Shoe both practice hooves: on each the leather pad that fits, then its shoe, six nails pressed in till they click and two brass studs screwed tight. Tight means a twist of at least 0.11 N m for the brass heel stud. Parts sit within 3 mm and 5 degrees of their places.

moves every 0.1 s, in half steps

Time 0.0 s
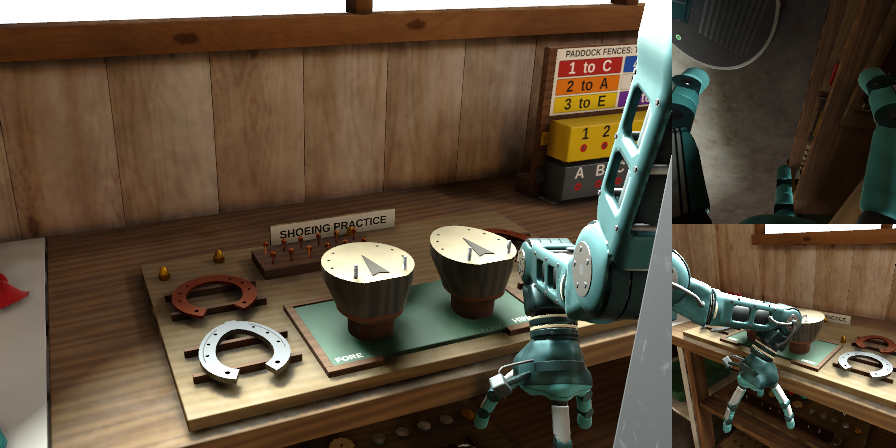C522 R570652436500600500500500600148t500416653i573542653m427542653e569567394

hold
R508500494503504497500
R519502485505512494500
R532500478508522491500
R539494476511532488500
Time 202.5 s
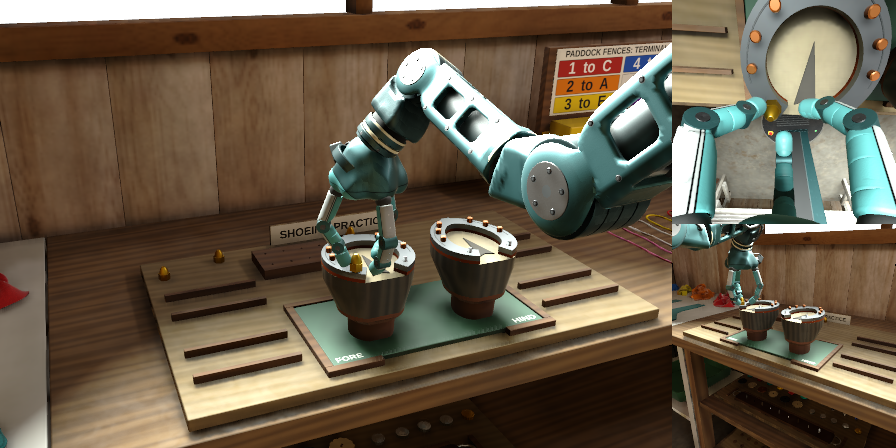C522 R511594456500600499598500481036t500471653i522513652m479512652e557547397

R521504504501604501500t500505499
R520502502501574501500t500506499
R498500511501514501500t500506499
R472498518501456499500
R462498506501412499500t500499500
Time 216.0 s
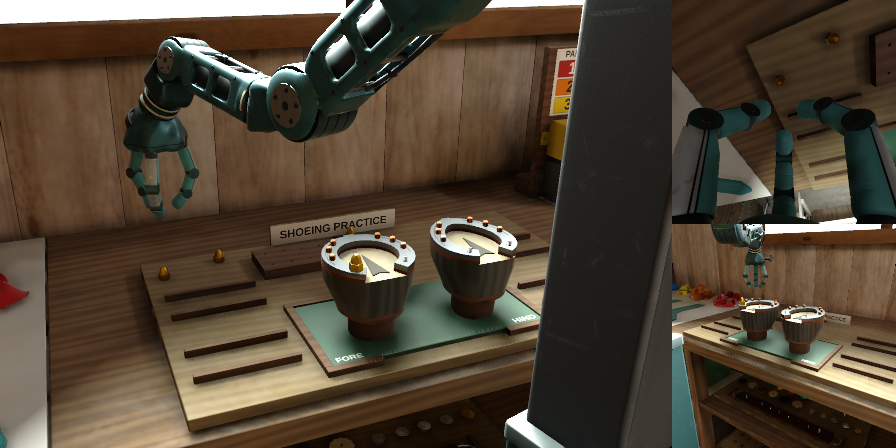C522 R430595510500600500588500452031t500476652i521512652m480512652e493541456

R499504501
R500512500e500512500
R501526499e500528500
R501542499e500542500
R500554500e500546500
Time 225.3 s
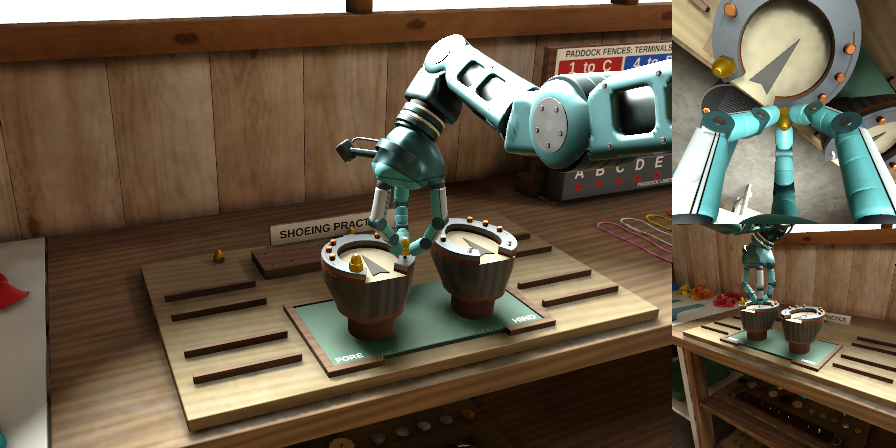C522 R524593463500600500583500556011t500486651i512507651m488507651e561536411

Ri477485483m523484483
Ri477485483m523484483
Ri477485483m523484483
R500502500i477485483m523484483
R500508500i477485483m523484483
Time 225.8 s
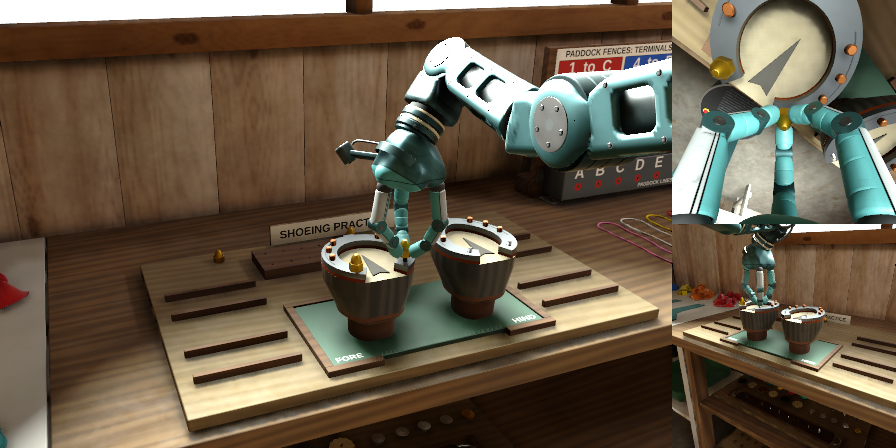C522 R524593464500600500583500556011t500486651i512507651m488507651e561536411

R500510500i477485483m523484483
R500510500i477485483m523484483
Ri478485484m523484483
Ri478485484m523484483
Ri477485484m523484483
Ri478485484m523484483
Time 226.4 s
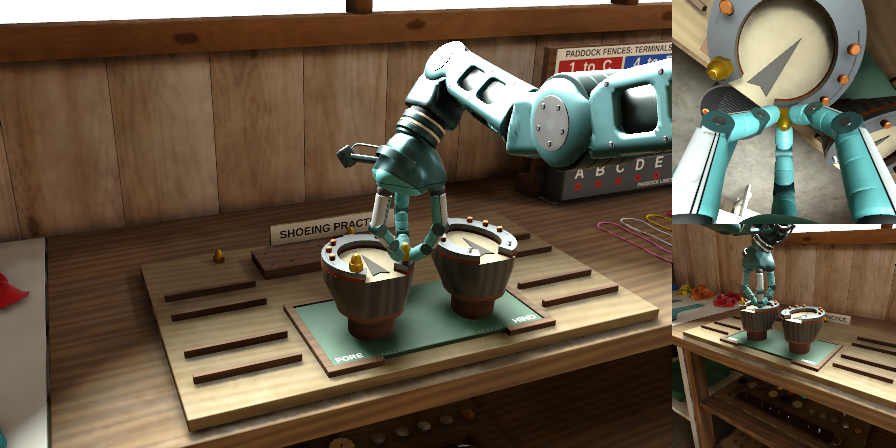C522 R524594463500600500583500556011t500486651i512507651m488507651e561536411

R499504501500504500500i478485484m523484483
R499504501500516500500i478485484m523484483
R499502501500536500500i478485484m523484483
R499504501500564500500i478485484m523484483
R499504501500586500500t500520488i478485484m523484483
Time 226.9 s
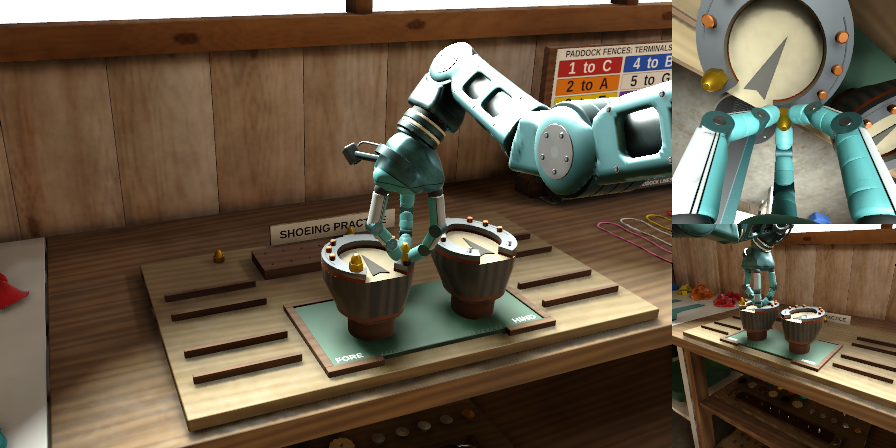C522 R524594463500600500594500535011t500486651i512507651m488507651e562544408

R499504501500598500500i478485484m523484483
R499504501500602500500i478485484m523484483
R499504501500604500500i478485484m523484483
R499504501500602500500i478485484m523484483
R499502501500596500500i478485484m523484483
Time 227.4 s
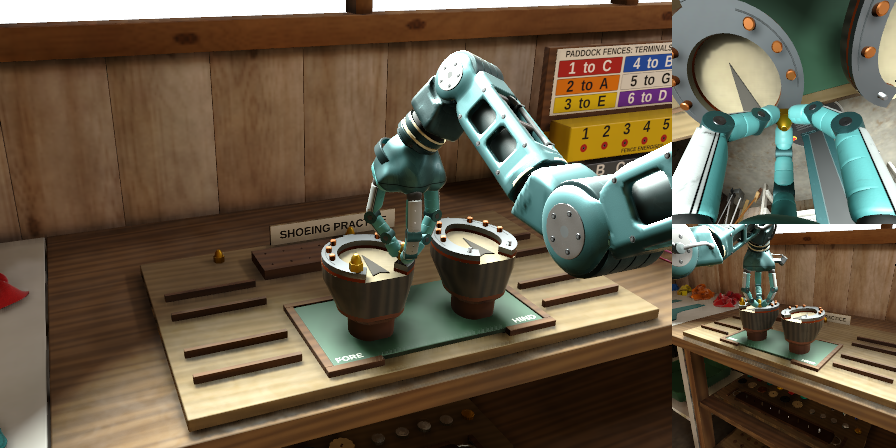C522 R524594463500600499587500450011t500487651i512507651m488507651e563559398

R497500503503576500500t500519489i477485484m523484483
R496496502503542500500i478485484m523484483
R499494501500516500500i477485484m523484483
R497494503i477485483m523484483
Ri477485483m523484483
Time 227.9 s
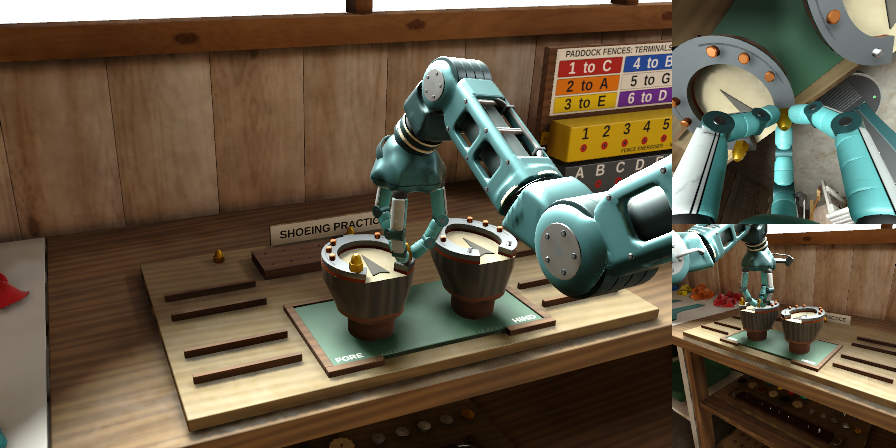C522 R524594463500600499564499423011t500487651i512507651m488507651e561561395

Ri477485483m523483483
Ri477485483m523483483
R499496501t500512494i485490491m515489491
R500498500t500502499i497498499m503498499
R500500500503498500500t500499500i501500500m499500500
R500502500500496500500t500499500i501501500
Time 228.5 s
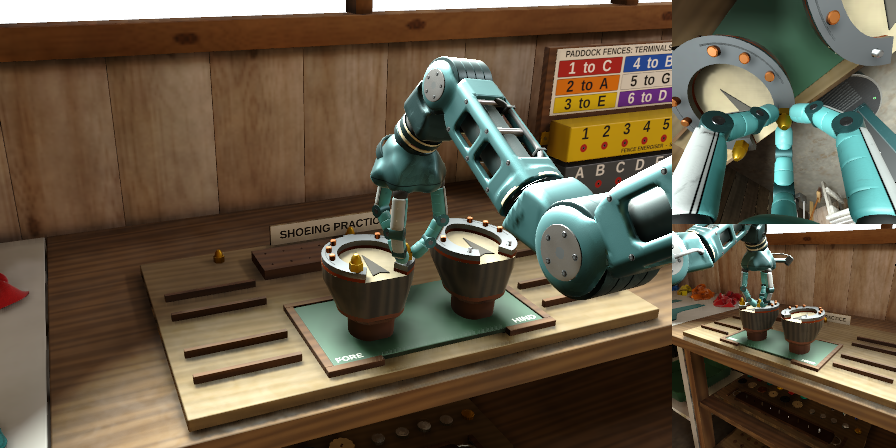C522 R524594463500600500565500424015t500485651i514508652m487508652e561561395

R500502500500494500500t500499499i501501499m499501499
R500500500500494500500t500498499i502501499m498501499
R500500500500490500500t500492500i507504500m492504500
R499500501500484500500t500492501i507504501
R500502503500470500500
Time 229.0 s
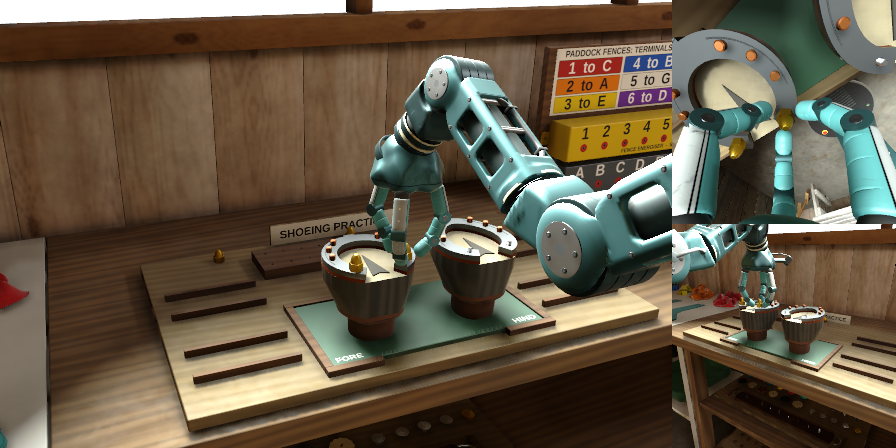C522 R524594464500600500570500429028t500478651i519511652m481511652e561561395

R501502501500444500500t500497501
R501500501500420500500
R500498500500404500500
R500500500499400501500
R499500501499402501500
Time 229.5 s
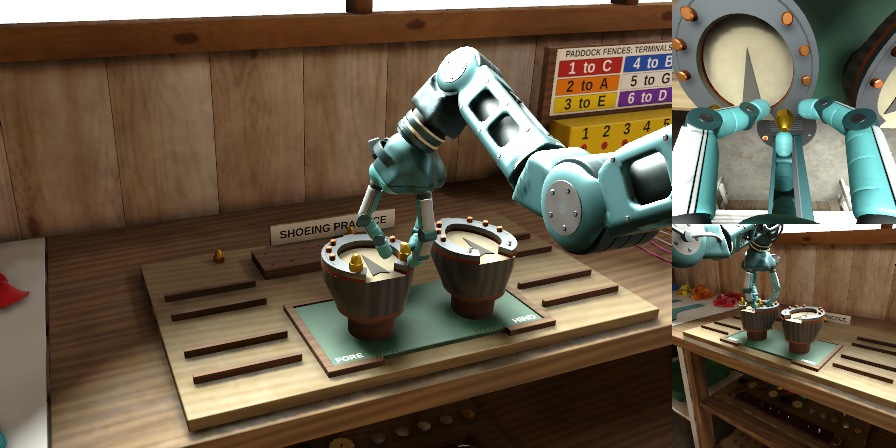C522 R524594464500600500600500498033t500475652i521512652m478512652e563554402

R500498500500414500500
R501498496500430500500
R505500488500456500500
R513500480500490500500
R523500478
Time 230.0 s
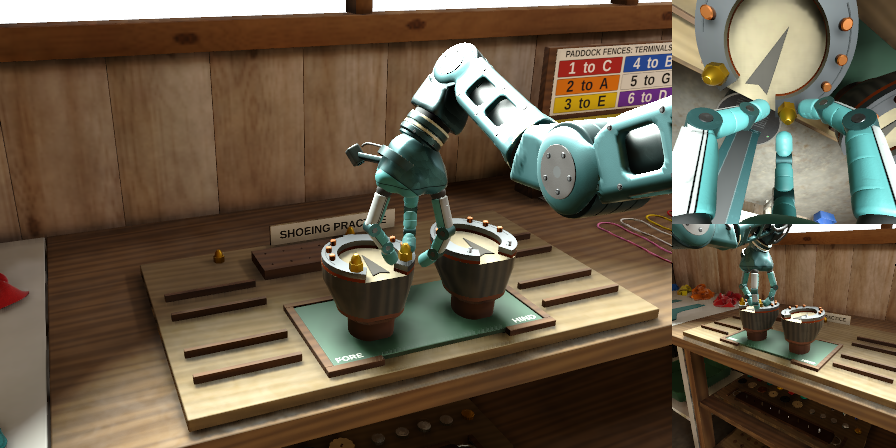C522 R526594461500600500593500537033t500475652i521512652m478512652e563546407

R531500493500492500500
R527500512499484501500
R509500519499504501500
R493500516500542500500
R488500510501582499500
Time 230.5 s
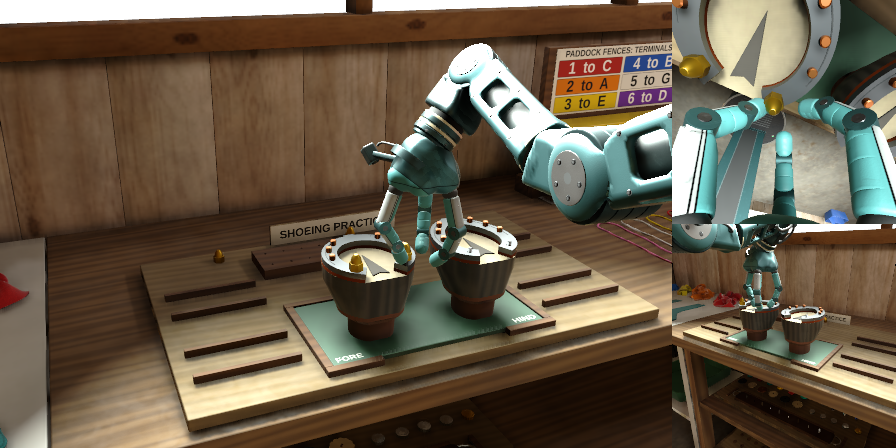C522 R529594462500600499597500526035t500472653i522512652m478512652e565548407

R492500509501610499500
R503502506501624499500t500504499
R514502502503618500500t500505499
R524500501501596501500
R516500504501556501500t500507498
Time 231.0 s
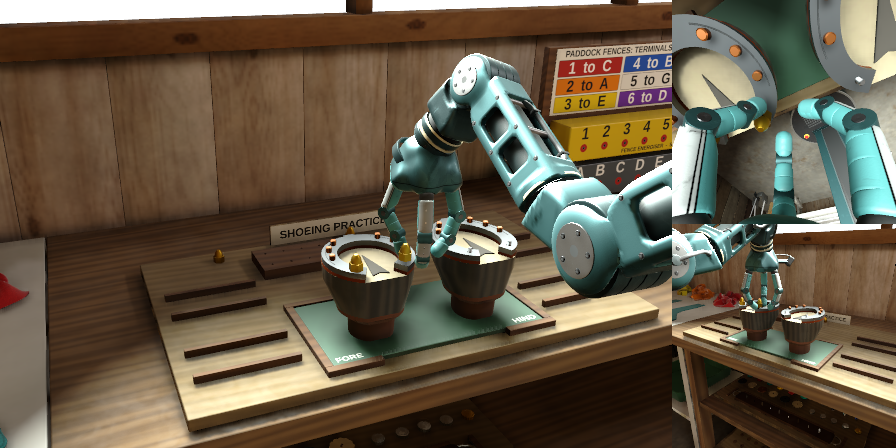C522 R531594463499600499579500439035t500473653i522512652m478512652e566562396

R492498517500496500500
R468500519501440499500
R462500503501404499500t500499500
R474502478500388500500t500498500
R499498466499384501500
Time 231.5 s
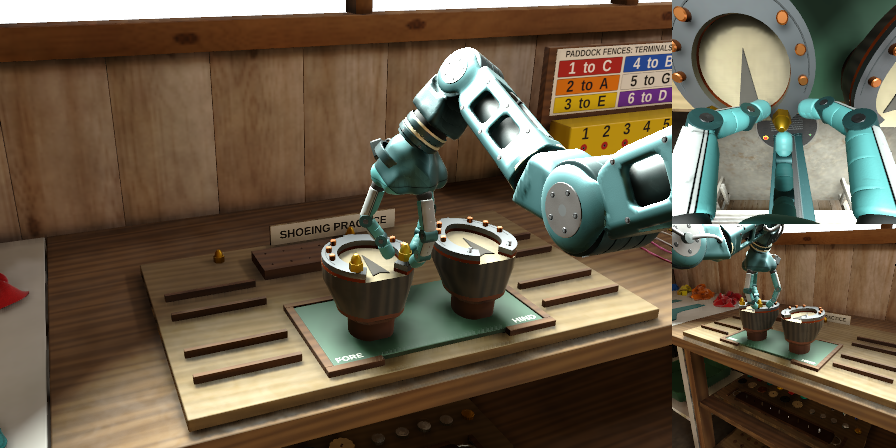C522 R525594463501600500600499499033t500476652i522512652m478512652e564554402

R522496471500396503500
R534498490500422503500
R529500510500458500500
R509500519499502499500
R491500516499542499500
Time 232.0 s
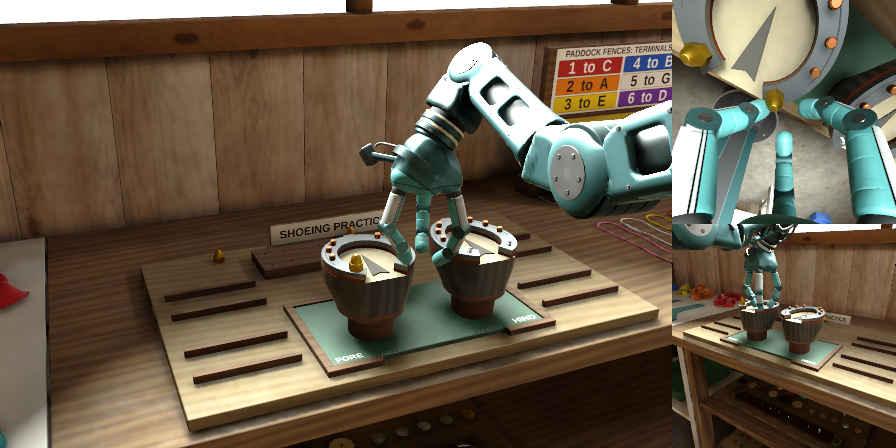C522 R530594462500600500591500541033t500475652i522512652m478512652e565547407

R486500509500582500500t500499500
R495500509501610499500t500501500
R506502505501624499500
R516502504503618500500t500504500
R523502499501598501500t500506499
